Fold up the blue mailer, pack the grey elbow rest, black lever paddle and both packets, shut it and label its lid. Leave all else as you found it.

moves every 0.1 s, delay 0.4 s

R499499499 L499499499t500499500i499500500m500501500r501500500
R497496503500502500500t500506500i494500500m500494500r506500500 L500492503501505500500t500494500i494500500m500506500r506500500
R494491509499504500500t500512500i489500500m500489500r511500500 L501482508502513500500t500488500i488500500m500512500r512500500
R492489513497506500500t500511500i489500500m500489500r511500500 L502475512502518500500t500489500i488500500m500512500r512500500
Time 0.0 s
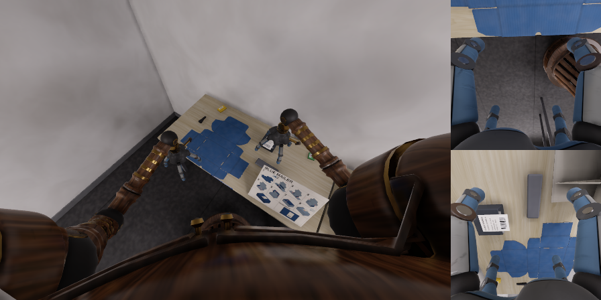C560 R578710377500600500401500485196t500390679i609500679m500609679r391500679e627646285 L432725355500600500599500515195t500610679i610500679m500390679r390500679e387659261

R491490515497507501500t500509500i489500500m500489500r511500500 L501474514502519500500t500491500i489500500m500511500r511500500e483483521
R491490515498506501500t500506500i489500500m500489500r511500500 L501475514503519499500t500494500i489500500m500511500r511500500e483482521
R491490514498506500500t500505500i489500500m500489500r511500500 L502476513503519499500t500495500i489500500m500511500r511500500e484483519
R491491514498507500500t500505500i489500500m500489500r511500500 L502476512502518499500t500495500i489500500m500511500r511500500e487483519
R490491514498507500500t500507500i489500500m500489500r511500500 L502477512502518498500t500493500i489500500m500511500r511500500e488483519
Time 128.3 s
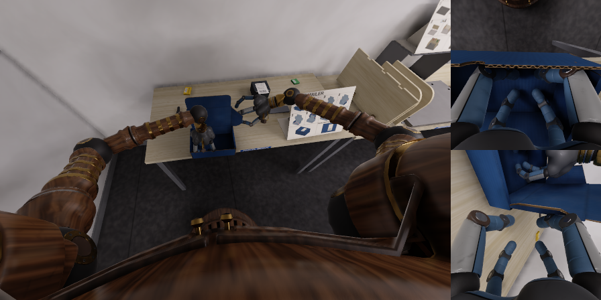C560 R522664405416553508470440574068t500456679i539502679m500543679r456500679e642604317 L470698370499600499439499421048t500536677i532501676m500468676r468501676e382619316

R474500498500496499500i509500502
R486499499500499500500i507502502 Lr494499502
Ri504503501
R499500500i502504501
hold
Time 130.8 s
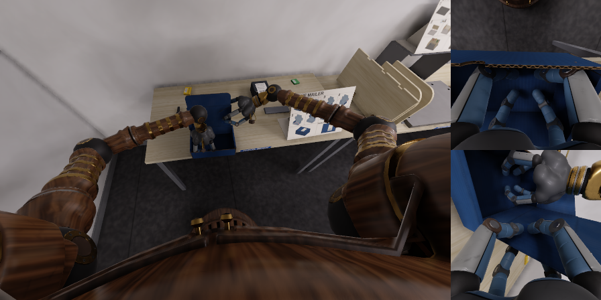C560 R500664398416553491456440567024t500481676i519499675m500524675r481500676e630606330 L470698370499600499439499421049t500536677i533501676m500467676r467501676e382619316

R498500499t500503499r505498498
Rm500499500r504498499
R500500499t500501500i500501500r502499499
R501499498t500499500i501500500m500501500r499500500
R503499498t500498500r498500500
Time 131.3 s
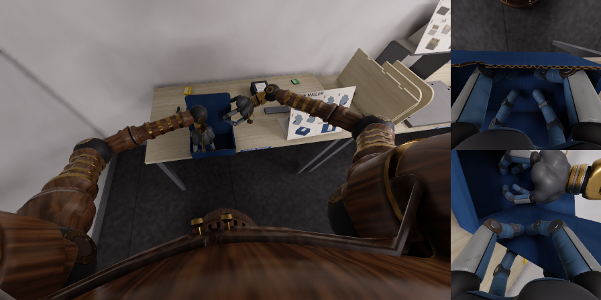C560 R498663398416553492456440566019t500483675i515498674m500521674r483501675e629606331 L470698370499600499439499421049t500536677i533501676m500467676r466501676e382619316

R505500498t500497500i502500500m500503500r498500500
R512500498t500497500i502501500m500503500r498499500e506498496
R519500499500502500500t500493500i506501500m500506500r493499500e510497492
R525499500t500486501i516502502m500516502r483498501e513498488
R527499500500502500500t500484502i523503503m500519503r478497501
R530499501500504500500t500488502i523504503m500514503r482498502
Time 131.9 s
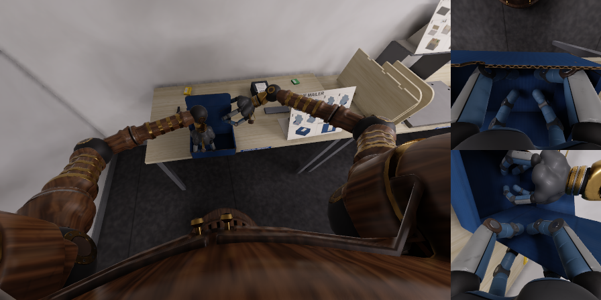C560 R500663398416553492456440566024t500480676i519497675m500523675r481502676e631606329 L470698370499600499439499421049t500536677i533501676m500467676r466501676e382619316

R532499503499505500500t500493502i518503503m500506502r493499502
R536500507499506500500t500497501i504501502m500500502e514499483
R538500510500507500500i496499501m500497501r502500501e514497484
R525500508500505499500i492499500e508499489
R508500502e501500498
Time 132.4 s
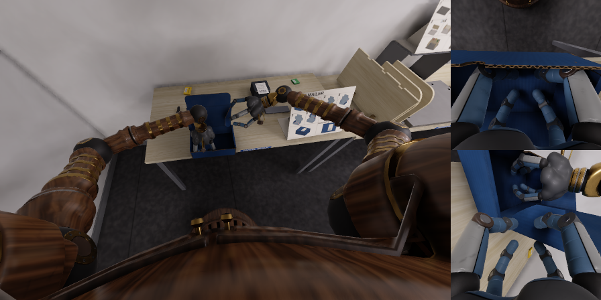C560 R513663398415553496459439568058t500463678i540500677m500541677r460500677e638605322 L470698370499600499439499421049t500536677i533501676m500467676r466501676e382619316

Re499499502
hold
hold
hold
L505500503507500500500i506499502
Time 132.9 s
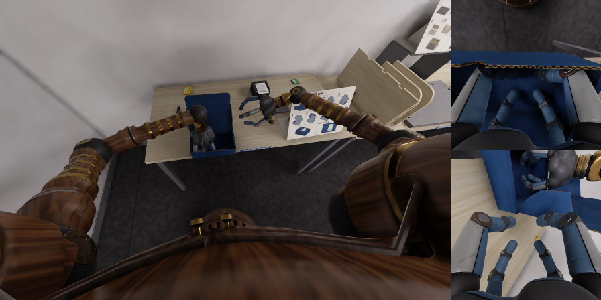C560 R528663402415553503465440572059t500461679i540500679m500539679r460500679e643605314 L470698370499600499439499421049t500536677i533501676m500467676r466501676e382619316

R499499500 L512492508514501500500t500505502i508499503m500493503r494499503
L517491511518501501500t500503501i507499501m500494501r495500501
L518492512520501502500t500503501r496500501
L519494513520501502500t500502500r497500500
L517495516519501501500
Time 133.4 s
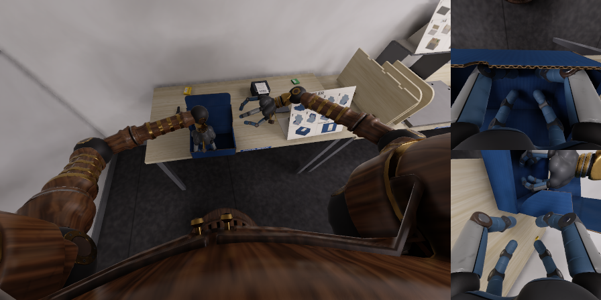C560 R528663402415553503465440572059t500461679i540500679m500539679r460500679e644604314 L472697371499600505439503421056t500539678i537501678m500463678r463500678e382619316

L509497521513501501500e508498507
L501499525e507494508
L497499527e506494507
L497499526501500499500e506495507
L496500525e506495507
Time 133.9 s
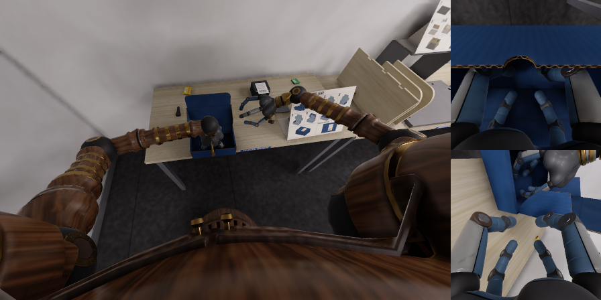C560 R528663402415553503465440572059t500461679i540500679m500539679r460500679e644604314 L481693382496592539436527428064t500542679i542500678m500458679r458500679e387619319

L496498522
L498495509
L500489493499501500500
L501475479496500500500
L502462471493500499500e493487504
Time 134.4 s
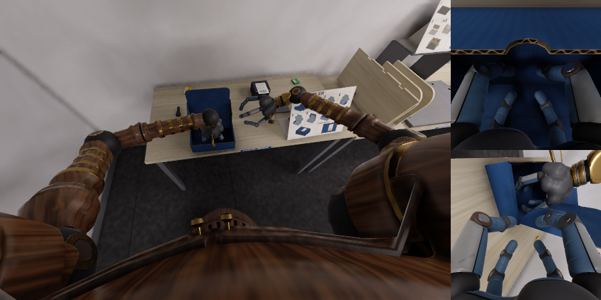C561 R528663401415553503465440572059t500461679i540500679m500539679r460500679e644604313 L480694396496592540437528428064t500542679i542500678m500458679r458500679e390616322

L497456469490500499500e490482505
L489456471489500499500e487483502
L476467471490500499500e478488492
L467480471492500499500e472493484
L476490481
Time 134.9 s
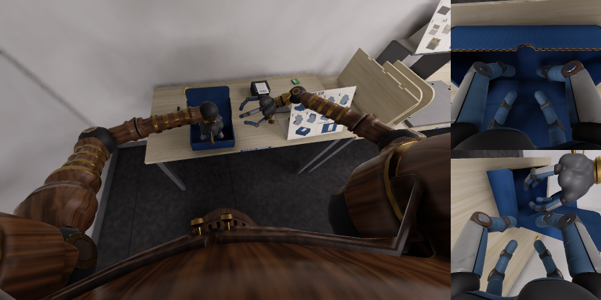C560 R528663401415553503465440572059t500461679i540500679m500539679r460500679e644604313 L480678386497595531436522426064t500542679i542500678m500458679r458500679e386611323

L491497492
L499500498
hold
hold
hold
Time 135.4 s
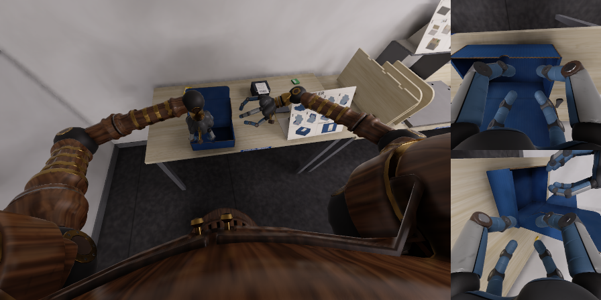C560 R528663402416553503465440572059t500461679i540500679m500539679r460500679e644604314 L470668375499598522437516424064t500542679i542500678m500458679r458500679e376607318

L498499498
L497499497
hold
hold
L499499499
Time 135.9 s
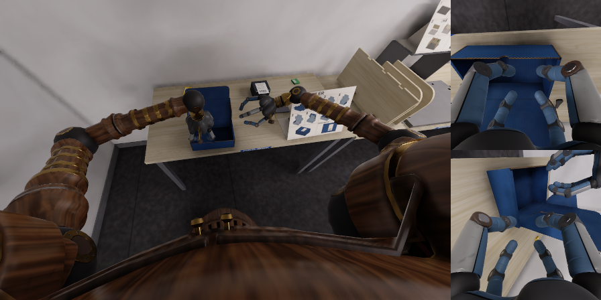C561 R528663402415553503465440572059t500461679i540500679m500539679r460500679e644604313 L470668375498598521437515424064t500542679i542500678m500458679r458500679e376607318

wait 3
L499499498 B501501499
R499499498 L499499497500499500500 B501502498
R498499498500499500500 L499500497 B502503497
R498499498 L499500496 B502504496
R498499498501499500500 L499500496500499500500 B503504496
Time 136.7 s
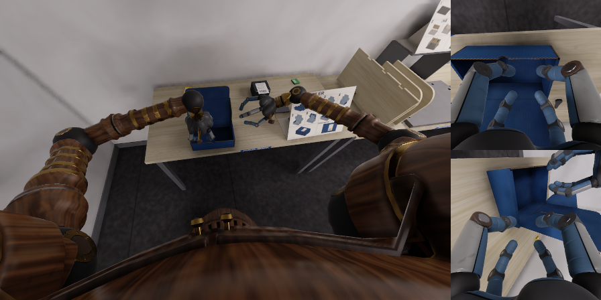C560 R528663402415553503465440572059t500461679i540500679m500539679r460500679e644604313 L469668375498598521437515424064t500542679i542500678m500458679r458500679e375607318

R498499497 L499499495 B503505495
R498499497500499500500 L499499494500499500500 B504505494
R498499497500498500500 L499499494500498500500 B504506493
R497499497500498500500 L499499494 B505507492
R497500497500498500500 L500500494500499500500 B505508491
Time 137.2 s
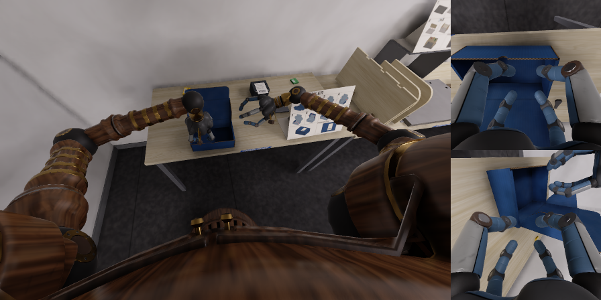C560 R528663401415553502464440571059t500461679i540500679m500539679r460500679e644605314 L469668373498598521438515423064t500542679i542500678m500458679r458500679e375608317

R497499497500498500500 L499500493500498500500 B506508491
R497499496500498500500 L499499492500498500500 B506509491
R497499496500498500500 L500499492500498500500 B506509490
R497499496500498500500 L500500491500498500500 B506510489
R497499496500498500500 L500499491500497500500 B507511488
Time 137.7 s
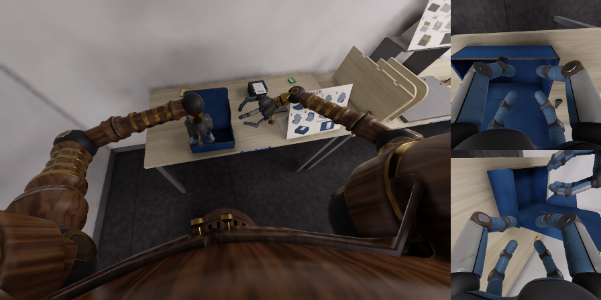C561 R527663400415553499462440570059t500461679i540500679m500539679r460500679e643605315 L469668370497598521440515421064t500542679i542500678m500458679r458500679e375609316

R497499496500498500500 L500499491 B508511487
R496499496500497500500 L500500491500498500500 B508511487
R497499496500497500500 L500500490500497500500 B508512487
R497499495500497500500 L500499489500497500500e500501500 B508512487
R497499494500497500500 L500499489500497500500 B509512486
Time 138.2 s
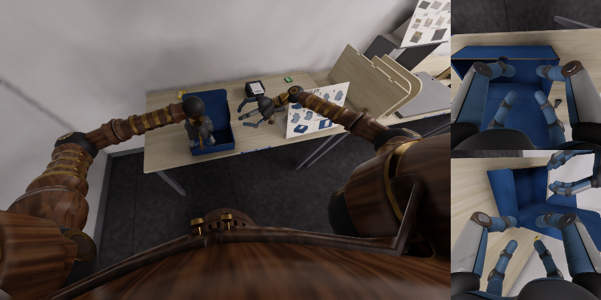C560 R526663398415553496459440569059t500461679i540500679m500539679r460500679e642606316 L469668366496598521444515419064t500542679i542500678m500458679r458500679e375611315

R496499495500497500500 L500499489500497500500 B509513485
R497499495500497500500e496497506 L500500490499497500500 B509514485
R496499495500497499500 L500500489499497500500 B509514485
R496499495500497499500 L500500488500497500500 B509513485
R496500494500497500500 L501500488500497500500 B509514485
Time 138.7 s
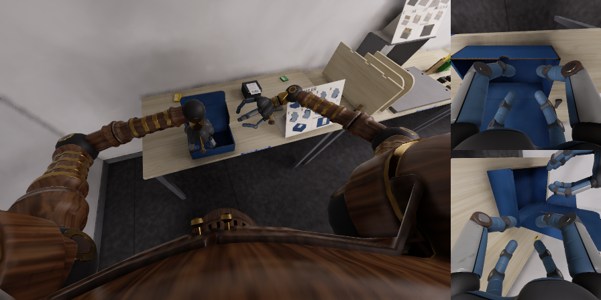C560 R524663396415553491455440566059t500461679i540500679m500539679r460500679e641606317 L470668361495598520449515416064t500542679i542500678m500458679r458500679e375612314

R497499494501497500500 L502499489500497500500 B509514484
R497499494500497500500 L501499489500497500500 B510514484
R497499495500497500500 L501499489500497500500 B510514484
R497499495500497500500 L501500489500497500500 B510514484
R497499494500497500500 L501500489500497500500 B510514484
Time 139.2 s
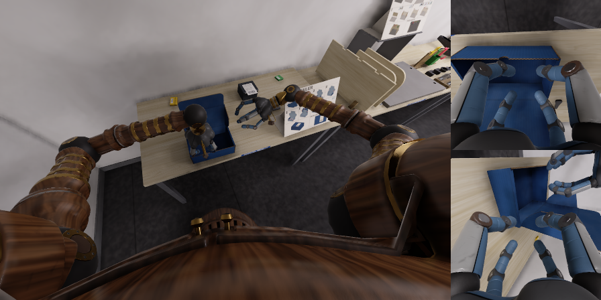C560 R523664393416553486451440563059t500461679i540500679m500539679r460500679e640605319 L470668355494598520454514413064t500542679i542500678m500458679r458500679e376615313

R497499494500496500500 L502499488500497500500 B509514485
R496499494500496500500 L502499488500497500500 B509514485
R496499494500497500500 L502500488500497500500 B509514484
R497499495500497500500 L502500489500497500500e503502501 B510514484
R498499495500497500500 L502500490500497500500e503501502 B509513485
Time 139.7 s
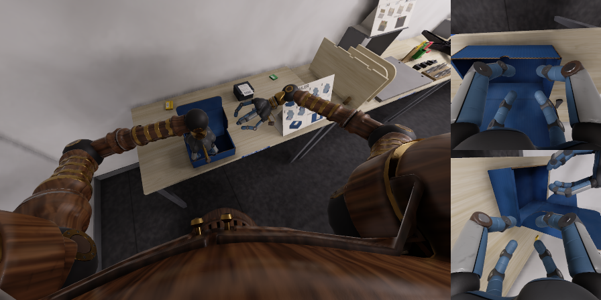C561 R522664391417553481448440560059t500461679i540500679m500539679r460500679e639605320 L471668349493598519459515410064t500542679i542500678m500458679r458500679e377617312

R498499495500497500500 L502499490500497500500 B509513486
R498499495500497500500 L502499490500497500500 B509513486
R497499495500497500500 L502499490500497500500 B509513486
R497499495 L502500490500497500500 B508512486
R497499495500498500500 L502500490500498500500 B508511487
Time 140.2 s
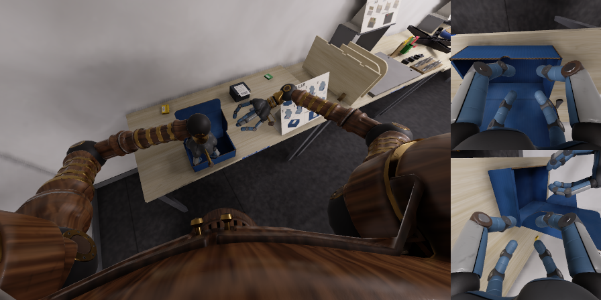C561 R520663388419553476444440557059t500461679i540500679m500539679r460500679e637605321 L473668344491598519464515408064t500542679i542500678m500458679r458500679e378619312

R498499495500497500500 L503499491500498500500 B507511488
R498499495500497500500e497496506 L502499492500498500500 B507511488
R498499495500498499500e497496506 L501499492500498500500 B507511488
R498499495501498499500e497499504 L501500492500498500500 B507510489
R498499496501498500500e496501504 L502500492500498500500 B506509490
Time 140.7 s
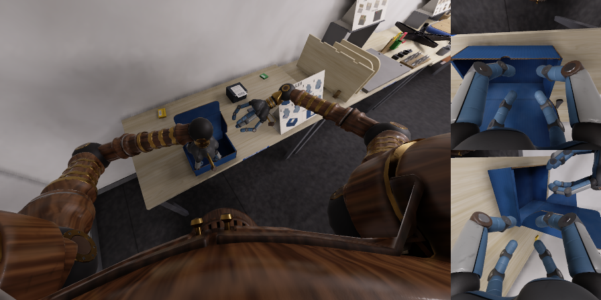C560 R520663386419553473442440555059t500461679i540500679m500539679r460500679e637606322 L474668339491598519468515406064t500542679i542500678m500458679r458500679e380622311

R499499496500498500500 L503500493500498500500 B506508490
R499499496500498500500 L502499493500498500500 B505508491
R499499497500498500500 L501499494500498500500 B505507492
R498499497 L501500494 B504507493
R498499497500499500500 L501500495500499500500 B504506493
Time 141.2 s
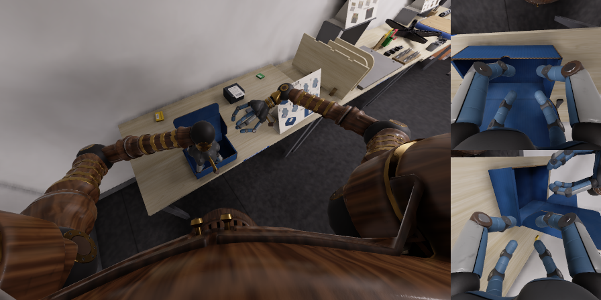C560 R519663384421553470439440552059t500461679i540500679m500539679r460500679e637605324 L476668336490598518472515405064t500542679i542500678m500458679r458500679e383624311

R499500496500499500500 L501499495500499500500 B504505494
R499499497500499500500 L501499496500499500500 B503504495
R499499498500499500500 L501500497500499500500 B502504496
R499499498 L500500497 B502503496
R499499498500499500500 L499499497 B502503497
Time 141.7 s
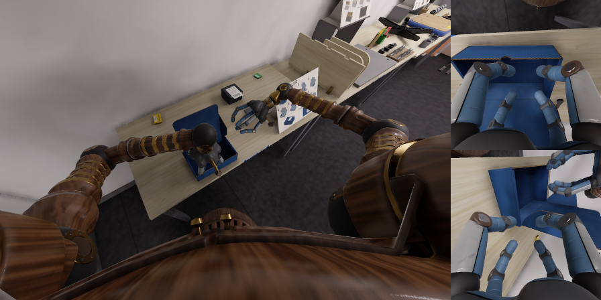C560 R519663383422553467438440550059t500461679i540500679m500539679r460500679e636605324 L477668333489598518475515404064t500542679i542500678m500458679r458500679e384625311

R499499498 L499499498
L500499498500499500500
hold
hold
L499500499
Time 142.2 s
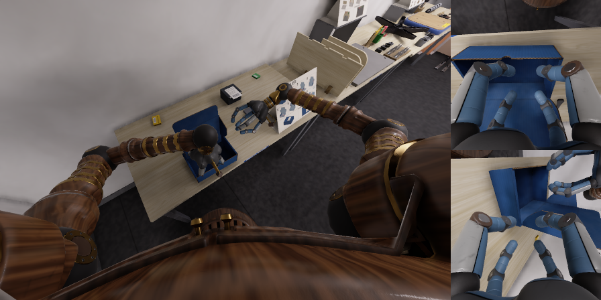C560 R518663382422553466437440549059t500461679i540500679m500539679r460500679e635605324 L477668332489598518476515404064t500542679i542500678m500458679r458500679e385626311

hold
hold
hold
hold
R505501506502500497500t500494500i505500500m500506500r495500500 L503478498500503500500t500506500i506500500m500494500r494500500e499473521
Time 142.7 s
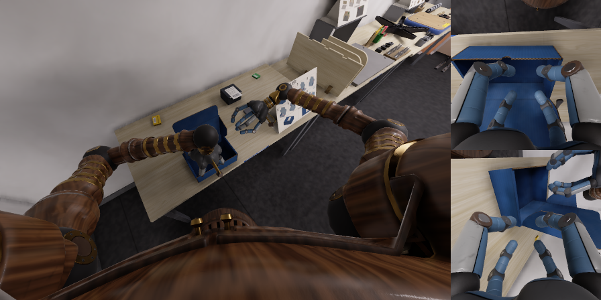C560 R518663382422553466437440549059t500461679i540500679m500539679r460500679e635605324 L477668332489598517477514404064t500542679i542500678m500458679r458500679e385627312

R510503513503499495500t500489500i511500500m500511500r489500500 L506457496499506500500t500512500i512500500m500488500r488500500e500447539
R508504518503499494500t500484500i516500500m500516500r484500500 L502448497498507500500t500516500i517500500m500483500r484500500e499449533
R503504520503499493500t500483500i518500500m500518500r482500500 L495448499498507499500t500513500i514500500m500486500r486500500e496465517
R497503520504499493500t500483500i518500500m500519500r482500500 L487448501498507499500e490469509
R493504519504499493500i513500500 L480449502498507500500e484465506
R492506519504500493500 L476451504498507500500e479463501
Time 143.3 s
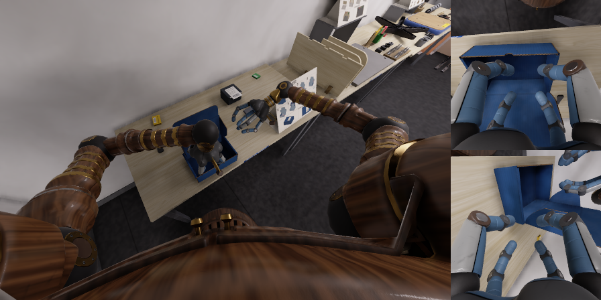C560 R521665386425557466434441547074t500453679i546500679m500546679r454500679e634601328 L479656331490598517471514405080t500551679i549500678m500451679r451500679e385611323

R493506519504500493500 L473454506498507500500e473463495
R495506519504499493500 L470458508498507500500e464450489
R495507519504499493500 L466461510498507500500e456434481
R497508519504500493500 L462465514498506500500e454428471
R498508518504500494500 L460470517498506500500
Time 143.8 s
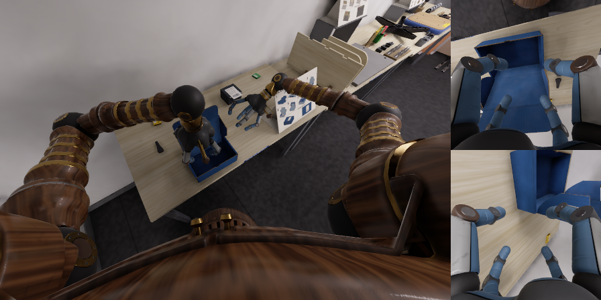C561 R520668397433567469427447543113t500434679i566500679m500566679r434500679e627596336 L471632332492598516460511409102t500561679i561500678m500440679r439500679e379596325

R500508518504499494500 L458478522498507500500e460441457
R502509519504499493500 L457488526499507500500e465450457
R503508519504499493500 L455495532499507500500e475479465
R505508519504500493500 L459505534499507500500e484508478
R506508519504500493500 L463515535499507500500e491517487
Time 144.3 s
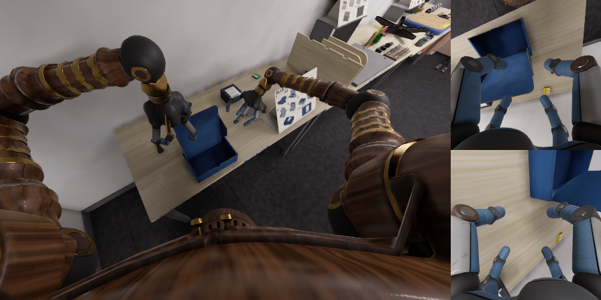C560 R519673408442577472420453539115t500433679i567500679m500567679r433500679e618592345 L453612340494599513449508415102t500561679i561500678m500439679r439500679e357567314

R507507519504499493500 L466520535499507500500e493520491
R509507518504499493500 L470524534499506500500e497520497
R510506517505499493500 L473527534500506501500
R511508516504499493500 L474530534500507501500
R512504517504500493500 L475530534500507500500e503516504
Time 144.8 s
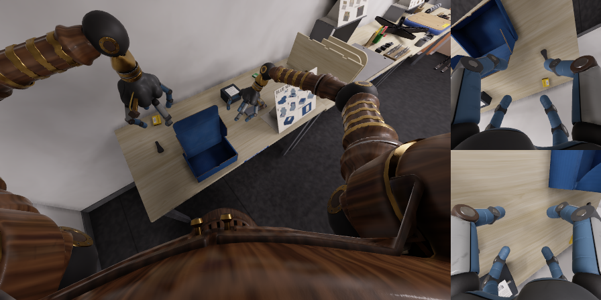C560 R522678419452585477414461534115t500433679i567500679m500567679r433500679e610588351 L431612357496599510437506422102t500561679i561500678m500439679r439500679e345557297

R512505516504500493500 L477533533499507500500
R512505516504499494500 L478533533500507501500
R514505516504499493500 L479535533500507501500
R515504515504499493500 L480535533500507501500
R516503515504499493500e484495506 L480535532500506500500
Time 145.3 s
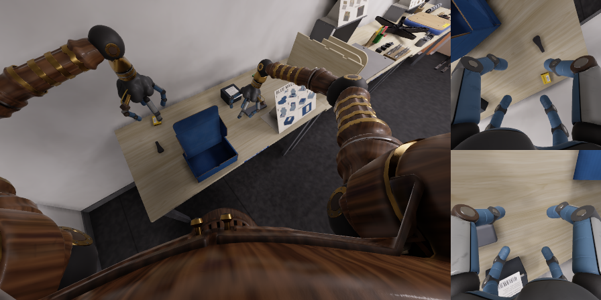C561 R528683430465592483409472530115t500433679i567500679m500567679r433500679e601585356 L414629378499600507427504432102t500561679i561500678m500439679r439500679e345568296

R515502514504499493500 L481536531499506500500e516523517
R516501514504499493500 L481537531499507501500e519521520
R517502513504499494500 L482538531500507501500
R518501512504499494500 L483539530500507501500
R518501511504500493500 L483540529500507501500
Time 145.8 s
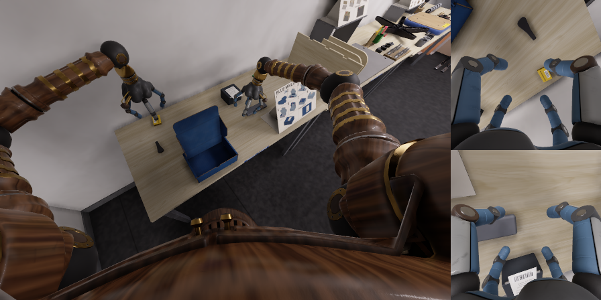C561 R536686439476596488406480527115t500433679i567500679m500567679r433500679e596583358 L403646395500600505419503442102t500561679i561500678m500439679r439500679e349576301

R518500511504500493500 L484540529500507501500
R519500511504499493500 L484541527500507501500e532515528
R518501510504499493500 L487544523499507501500e536516527
R517503508503499493500 L489545519500507501500e537519525
R512503504502499496500 L495533510500504501500
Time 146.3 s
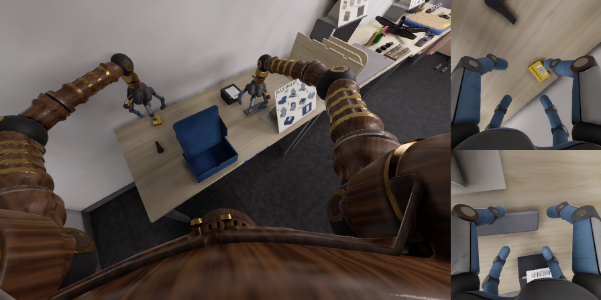C561 R545687447488599494404490524115t500433679i567500679m500567679r433500679e592581359 L391667412501600502412501453102t500561679i561500678m500439679r439500679e359586311

L500513502
R501499498
hold
Lr498500500
R500499499 Lr499500500
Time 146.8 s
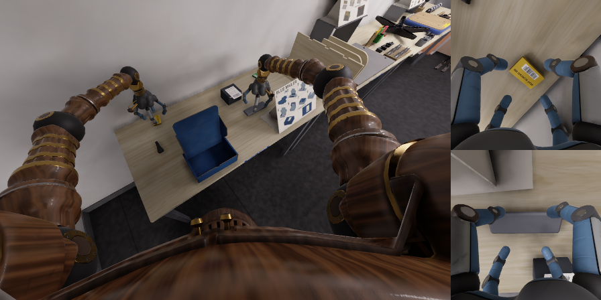C561 R555689452499600499403499522115t500433679i567500679m500567679r433500679e590581360 L383688424501600499407501464102t500561679i561500678m500439679r441500679e374593321

L503499499
R501499498 L504499499
R502499498 L505499499
hold
L501499499
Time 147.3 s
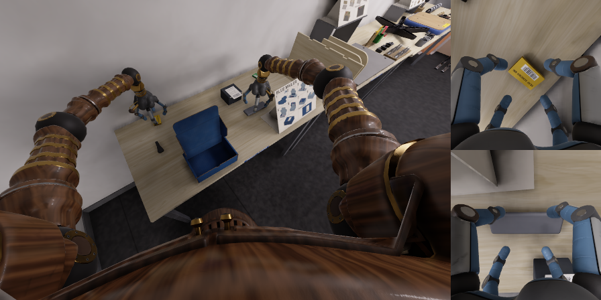C561 R555689453500600500402500522115t500433679i567500679m500567679r433500679e590581360 L384689424500600500407500464102t500561679i561500678m500439679r439500679e374594322

hold
hold
R500510498
R501521497
R501521497e484516500
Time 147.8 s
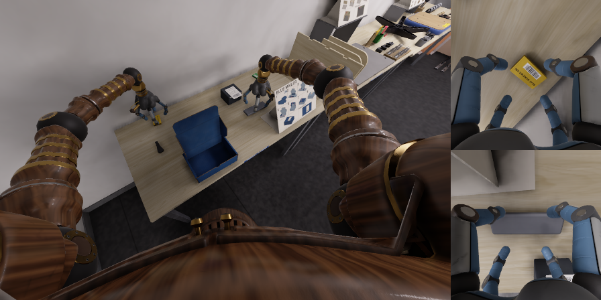C561 R555689452499600500402500522115t500433679i567500679m500567679r433500679e590581360 L385689424500600500407500464102t500561679i561500678m500439679r439500679e375594322

R500514498
R500505499501500499500
R500501498
hold
hold
